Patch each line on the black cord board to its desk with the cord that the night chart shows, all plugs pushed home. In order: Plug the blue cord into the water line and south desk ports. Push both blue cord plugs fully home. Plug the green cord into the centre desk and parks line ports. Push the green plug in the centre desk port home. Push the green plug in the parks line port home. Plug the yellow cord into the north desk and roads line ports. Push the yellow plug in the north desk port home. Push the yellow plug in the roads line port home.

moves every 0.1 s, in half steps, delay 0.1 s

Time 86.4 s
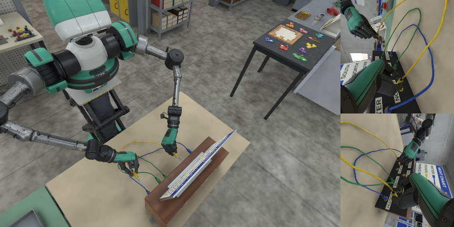C551 R482711326541577450577501564002t515535625i516558626m507545563r490543556l478541551e371633336 L529729363547577456568500573002t514467624i516443626m506455563r490457556l478458551e522668480

R525512474500480500500t502511497i502490497m500500501e508572491 L507540493500504500500
R521506478501486499500t502512496i502488496e507548496 L508524494r500501501
Rt501514495i502486495 L503510497t501493498m500500501r500501501
Rt501512496i502488496m500500499
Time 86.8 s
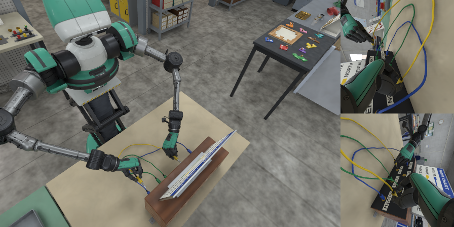C551 R486713321546577455570500572002t516535625i516558627m507545563r490543556l478541551e372645335 L530736361546577455570500572002t515467624i516443626m506456564r490457557l478458552e521671477

Rt500509497i501491497m499500500
Rm500500501r500500501l501500501
hold
hold
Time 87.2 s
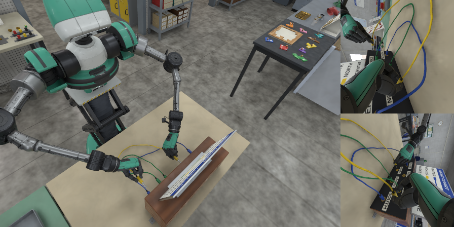C551 R487713321546577455569500572002t515535625i516558626m506545563r490543556l478541551e372645335 L530736361546576455570500572003t515467624i516443626m506455564r490458558l478458552e521671477

L503498494501500501500
L505496489504500504500
L507494484504500504500
L505494486504500504500
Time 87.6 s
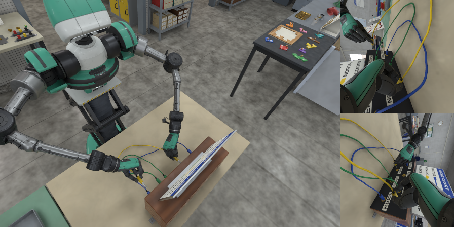C551 R487713321546577455569500572002t515535624i516558626m507545564r490543557l479541552e372645335 L530736360546577456570500572003t515467624i516443626m506455564r490458558l478458552e521671476

L505496491
L504498496
L501500499
hold
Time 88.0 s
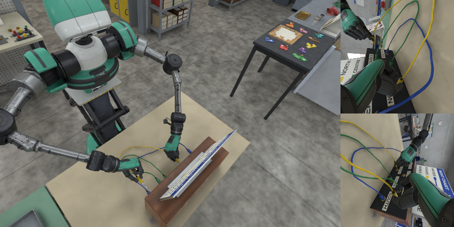C551 R487713321546577455569500572002t515535624i516558626m507545564r490543557l479541552e372645335 L532736358544579458569500572003t515467624i516443626m506455564r490458558l478458552e520671473

L500498500
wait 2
L503498497
L504498496
L507500493
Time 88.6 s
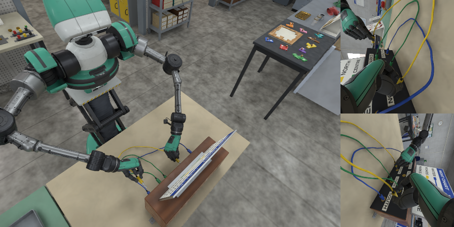C551 R487713321546577455569500572002t515535624i516558626m507545564r490543557l479541552e372645335 L532736358544579458569500572003t515467624i516443626m506455564r490458558l478458552e520671473

L510500493
L508500491
L508498491
hold
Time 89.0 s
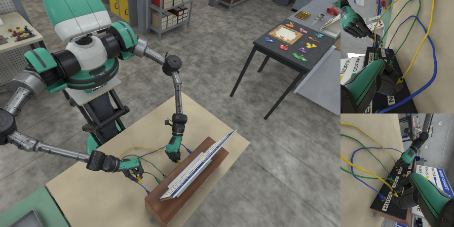C551 R487713321546577455569500572002t515535624i516558626m507545564r490543557l479541552e372645335 L534736356544579458569500572003t515467624i516443626m506455564r490458558l478458552e519672471

hold
Lt499492498m500500501l500501501
hold
hold
